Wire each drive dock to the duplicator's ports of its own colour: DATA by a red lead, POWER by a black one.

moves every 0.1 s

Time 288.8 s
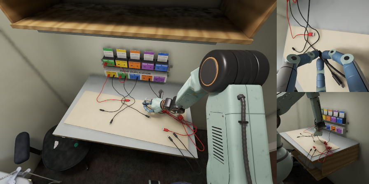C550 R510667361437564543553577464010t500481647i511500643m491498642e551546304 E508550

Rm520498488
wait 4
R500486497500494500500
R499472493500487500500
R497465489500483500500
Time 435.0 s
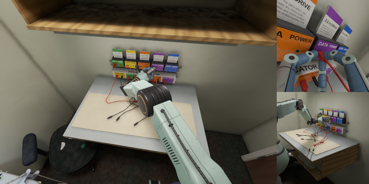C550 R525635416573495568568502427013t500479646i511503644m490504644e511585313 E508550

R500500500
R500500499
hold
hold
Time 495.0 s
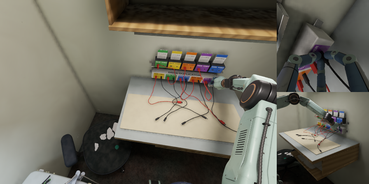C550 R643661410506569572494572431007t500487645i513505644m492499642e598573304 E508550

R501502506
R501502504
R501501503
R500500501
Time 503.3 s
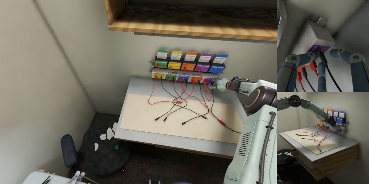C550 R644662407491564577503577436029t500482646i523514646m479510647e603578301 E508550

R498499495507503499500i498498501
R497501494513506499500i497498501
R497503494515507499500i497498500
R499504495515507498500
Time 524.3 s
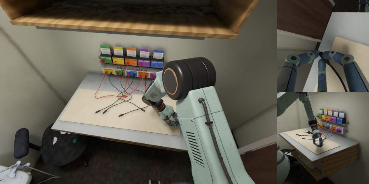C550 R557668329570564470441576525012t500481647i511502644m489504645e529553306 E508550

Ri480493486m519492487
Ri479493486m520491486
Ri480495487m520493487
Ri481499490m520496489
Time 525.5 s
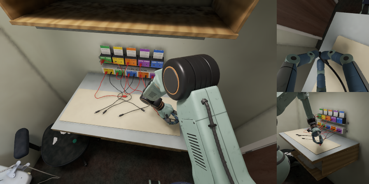C550 R555661330573565476439576520011t500481647i510498642m489500644e527548302 E508550

R483463510499482501500
R480465515499481500500
R478469518499481500500
R476473521500481500500
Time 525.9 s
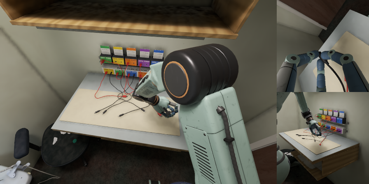C550 R547646337576565496435576501011t500481647i510498642m489500644e524537292 E508550

R475477524500481501500
R474478526499481501500
R474479526499481500500
R474479526500481500500
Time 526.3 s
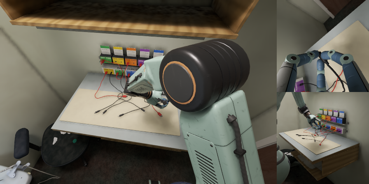C550 R536637348573566517436575482011t500481647i510498642m489500644e522533287 E508550

R475480526500481501500
R476482528500480501500
R477484531500480501500
R478489534500480501500
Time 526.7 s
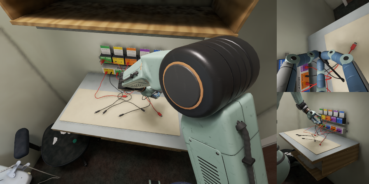C550 R525629361564567537443574464011t500481647i510498642m489500644e521530284 E508550

R480494536500481501500
R483499537500481501500
R486502539500480501500
R487504540500480501500
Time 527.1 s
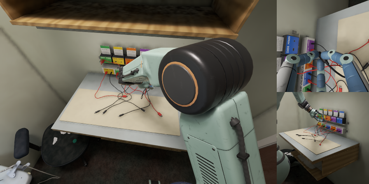C550 R517627378550568553455573448011t500481647i510498642m489500644e522532286 E508550

R488504540500481501500
R489505541500481501500
R490506541500480501500
R494506541500480501500
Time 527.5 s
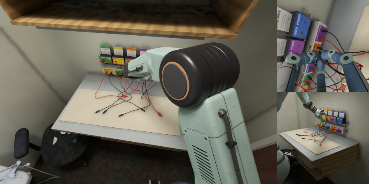C550 R511629396533569565471572437011t500481647i510498642m489500644e523537292 E508550

R498506542500481501500
R502507541500484501500
R504508539500487501500
R505507535500492501500
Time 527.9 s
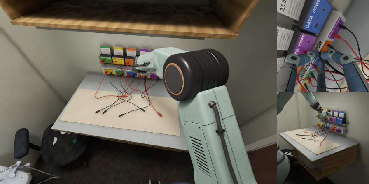C550 R511632414516570570487572432011t500481647i510498642m489501644e527544300 E508550

R506505528500497501500
R504503515
R502501505
hold
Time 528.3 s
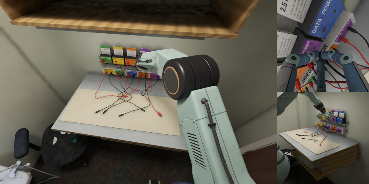C550 R512633421513570570488572431011t500481647i510498642m489501644e528550304 E508550

hold
hold
R500500503499502500500
R499500506498503500500
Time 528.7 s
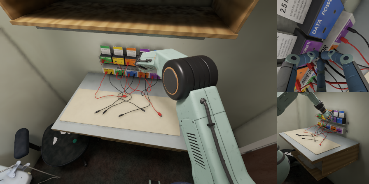C550 R512633422515570569486571431011t500481647i510498642m489501644e528551304 E508550

R499500506
R501500505
R501500504
R501500504
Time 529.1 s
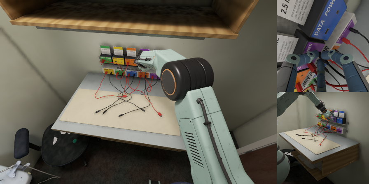C550 R512633424515571569486570430011t500481647i510498642m489501644e527553306 E508550

R500500503
R500500503
R501500503
R501500503
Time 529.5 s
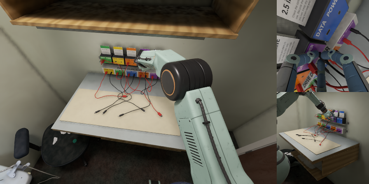C550 R513633425515571569486570430011t500481647i510498642m489501644e528554307 E508550

R501500504
R501501504
R501501505
R501501506
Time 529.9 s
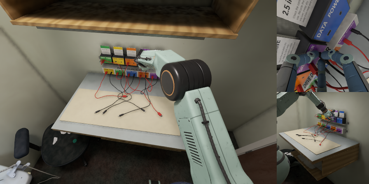C550 R513633427515571569486570430010t500481647i510499643m490502644e528555307 E508550

hold
hold
R501501504504500499500t500498501
R500501504506500499500
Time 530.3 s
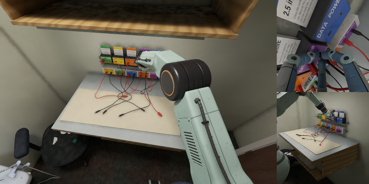C550 R513633427516569571487573433010t500482646i510499643m490503644e528555307 E508550

R501499505499501500500t500497501
R501498506491501502500t500496500
R501499506495500501500
R500501504503499500500
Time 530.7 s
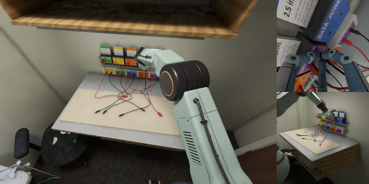C550 R513633427516572567485569429010t500483645i510499643m490504644e528556308 E508550

hold
Rt500499502
Rt500499503
Rt500498503
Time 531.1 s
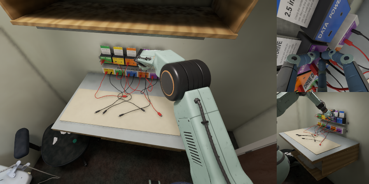C550 R513633427516571569486571431009t500483646i510499643m490504644e528555308 E508550

R500502504t500496503
Rt500497501i488497494m512496494
R500501504t500499500i498500499m502499499
R501500504t500498499i501501500m499501500
R501500503t500495500i503502500m497502500
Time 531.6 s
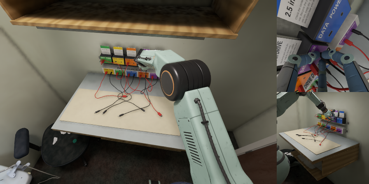C550 R513633427516571569486571431010t500485646i512499643m489505644e528555308 E508550

Rt500493501i503503500m496502500
Rm497501500
Rt500492502
R500499501t500491502
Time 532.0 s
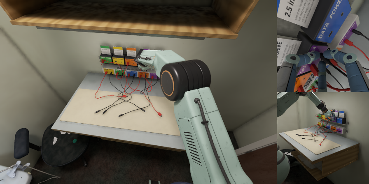C550 R513633427516571569486571431015t500484644i514502643m485506644e528555307 E508550

R501500500503500499500t500490503i501500500
R501501497509500498500t500489503
R500503495515499497500t500489504
R498504494516498497500t500490503
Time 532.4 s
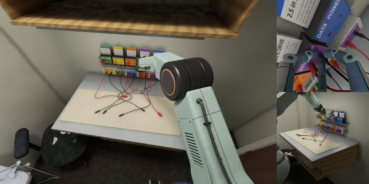C550 R513633425517559579489581442021t500476646i515502643m485506644e527553306 E508550

R497505494516498497500t500493503
R497505494517499497500
R497505493517499497500t500505499i502503501m498503500
R497503494517498497500t500507498i503506502m497505501
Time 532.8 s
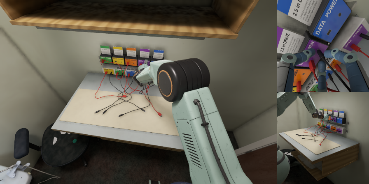C550 R512634423518537591494593463024t500474648i516503644m485507644e525553305 E508550

R498503494518498497500i503507503m495506503
R498505494518498497500m495506503
R498504495514499498500t500501500i502504501
R499502497508500499500t500501500i501502501m497503501
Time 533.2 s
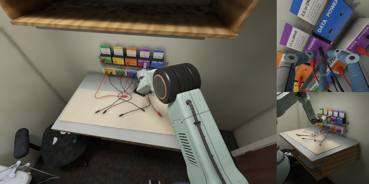C550 R512635421517516597498599484029t500477647i519510646m480512647e523559308 E508550

hold
hold
Rm499500500
Rt500505500i495498500m505497500
R502500501m505496499
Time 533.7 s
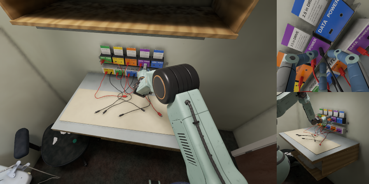C550 R512635421517515597498599486025t500481647i517510647m481512647e523560308 E508550

R503500501500501501500t500505500i495498500m505496499
Rt500505500i495497500m505496500
R501499500t500505500i495497500m504497500
R500499500t500505500i495497500m505497500
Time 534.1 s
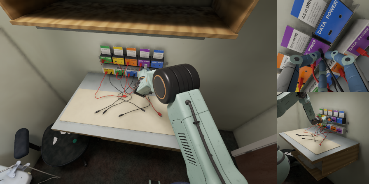C550 R512635421518515597497599486012t500487647i511507647m487507647e523560308 E508550

R499499500t500504500m505497500
R499498500t500502499i497498498m503498498
R499498501t500508496i489494494m510494494
R500499503t500508496i489493494m510494494
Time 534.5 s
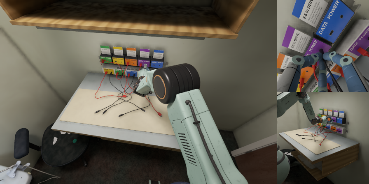C550 R512634421518515597497599486002t500491645i507504646m491504645e523559308 E508550

R500500504t500506497i491495495m508496496
R501499505t500508496i489493493m511494494
R502499506t500509495i487492492m513493493
R503500507t500511494i485491490m515492491
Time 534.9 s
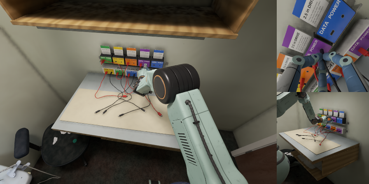C550 R512634422518515597497599485002t500492645i507504645m491504645e523560309 E508550

R503500509t500512494i483490489m517491490
R503500510t500514492i481489487m519490487
R503500511
R503501511
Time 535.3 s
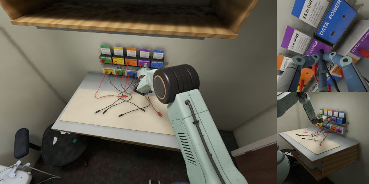C550 R512634424518515597497599485001t500492645i507505645m491504645e523561309 E508550

R502500510501500500500i481488487
Rt500514492i480488486m520489487
Rt500515492i480487486m520489486
R502500510m521489486
hold
R502500509
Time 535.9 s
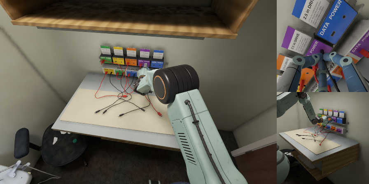C550 R512634424518514597497599486001t500493645i507505645m491505645e523561310 E508550

R502500507t500514492i480487486m520489487
R501500504
R501501502t500513492i481488487m519489487
R500500500
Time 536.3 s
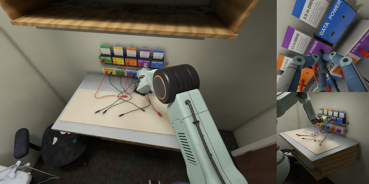C550 R512634423518514597497599486001t500492645i507505645m491504645e523560309 E508550

R500500500t500513493m518490488
R500500500
Ri482489488
R500500500
Rt500512493i483490488m517491489
Rt500511494i484490489m516492490
Rt500510494i485491490m515493491
Rt500503497i494496495m507497495
R501500500t500492501i505503500m496503500
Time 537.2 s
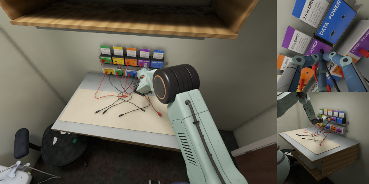C550 R512634423518514597497599486002t500491645i507504645m491504645e523560308 E508550

Rt500487501i511506501m491507501
Rt500487502i512507502m490507502
Rt500493501i508504502m491506502
Rt500498500m494504501
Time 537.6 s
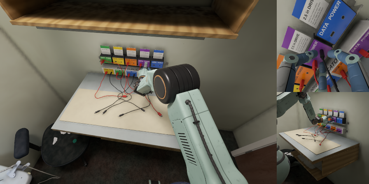C550 R513634423518514597497599486028t500478647i518511647m481511647e523560309 E508550

Ri501500500
hold
hold
R499500499m500501500
R499500498m501500500
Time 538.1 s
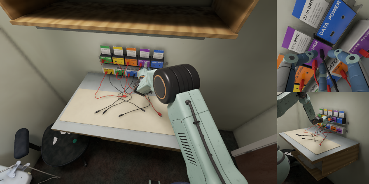C550 R512634422518514597497599486029t500478646i519511647m479513647e523560308 E508550

R499500496
R499500492m501499500
R498500486m501499500
R496500478m501499500
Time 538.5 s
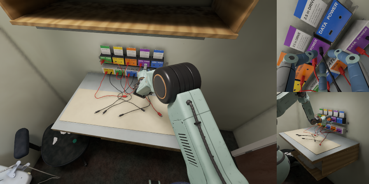C550 R512634418518514597497599486028t500478646i519511647m480511647e523558307 E508550

R494499470497500501500m501499500
R493499462490500502500
R493498458484500502500
R493498459482500503500
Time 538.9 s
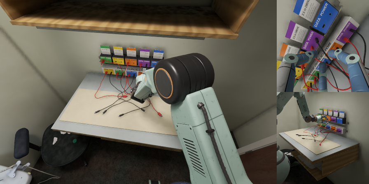C550 R509634401517530594495595471027t500478646i519511647m481511647e522546300 E508550

R494498467484500503500
R496499482490500502500
R499500495
hold
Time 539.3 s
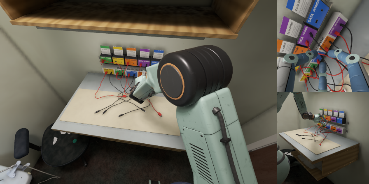C550 R507634394516541590492591460027t500478646i519511647m481511647e523538293 E508550

hold
R503499489500503500500
R505498478500507501500
R504497478499512503500
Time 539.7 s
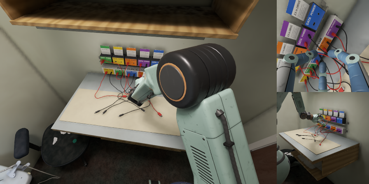C550 R509633388522541588488591460027t500478646i519511647m481511647e522537291 E508550

R503499483499516504500
R502499485499518505500
R503499486498518504500
R503499486498518504500
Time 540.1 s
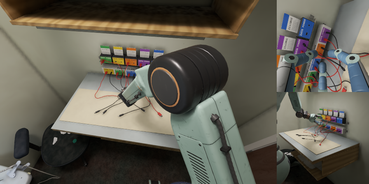C550 R511633381540545579472589463027t500478646i519511647m481511647e517536288 E508550

R503500486499518504500
R503501486499518505500
R503502487499518505500
R505503487499519504500
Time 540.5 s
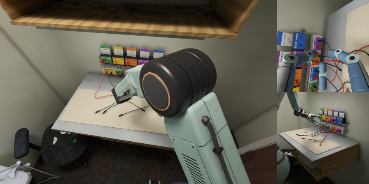C550 R512634375557550565457586472027t500478646i519511647m481511647e514538288 E508550

R505504488498518504500
R505506489498517504500
R506507489499518504500
R506508490499519505500
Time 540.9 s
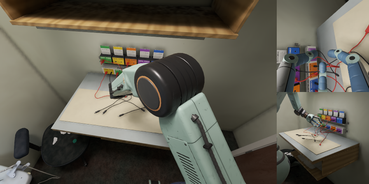C550 R515636369569555547446582483027t500478646i519511647m481511647e511541290 E508550

R506509492499518505500
R506510493499518504500
R507511493499518504500
R507511494499517505500
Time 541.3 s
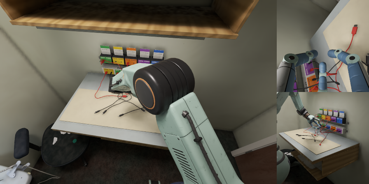C550 R518641365575561527438578498027t500478646i519511647m481511647e510547294 E508550

R507512495499518505500
R507513495498518504500
R507513496498518504500
R507512496499517505500
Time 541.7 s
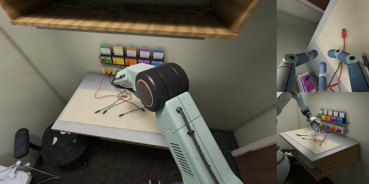C550 R520647362575566505434574514027t500478646i519511647m481511647e511553299 E508550

R507512496499517505500
R508513497499518504500
R507514497499518504500
R507514497499518505500
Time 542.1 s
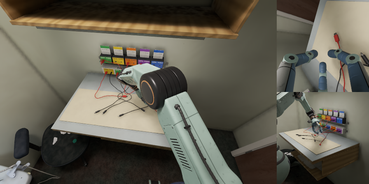C550 R523652360569571485435570530027t500478646i519511647m481511647e514560305 E508550

R507514497499518505500
R506514498499518505500
R506514499499517504500
R506515500499517504500
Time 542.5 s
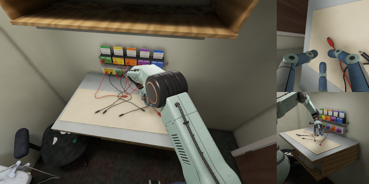C550 R525658359559574469440567544027t500478646i519511647m481511647e518567310 E508550

R505515500499518505500
R505515500499518505500
R505516500499517505500
R505519501499513504500
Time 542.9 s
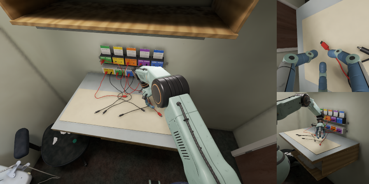C550 R527665359542578453450563559027t500478646i519511647m481511647e524576315 E508550

R505520502499508502500
R502513501500504501500
hold
R500499499500500500500
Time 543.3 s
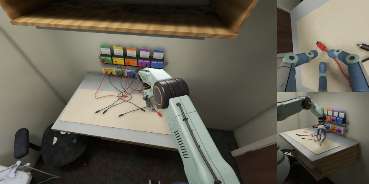C550 R528670359538578450452563562027t500478646i519511647m481511647e526581317 E508550

hold
R500500500
R501501499499500499500
R506505493494500495500
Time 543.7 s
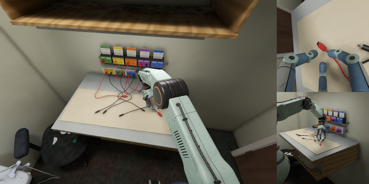C550 R528670359540576449453565561027t500478646i519511647m481511647e526581317 E508550

R510509488490501492500
R510510486490501492500
R509509488492501494500
R507509491
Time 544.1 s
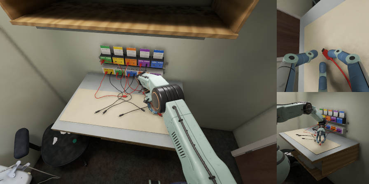C550 R532673353546565440461576552027t500478646i519511647m481511647e525591318 E508550

R504510494
R502509497
R500509500
R500507501
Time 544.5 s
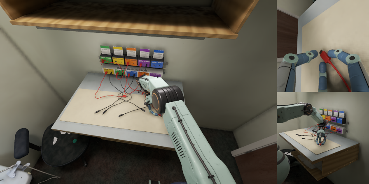C550 R533678352546564439461577551027t500478646i519511647m481511647e526593319 E508550

R500505500
Ri499502500
hold
Ri499504501m500504501
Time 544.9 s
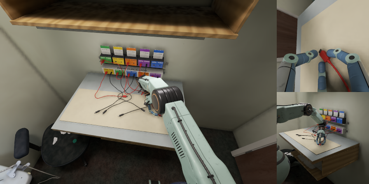C550 R533678352546565439461576552026t500478646i519508646m481508646e526594319 E508550

hold
Ri499505501m501505501
Ri499506501
Rm501506501
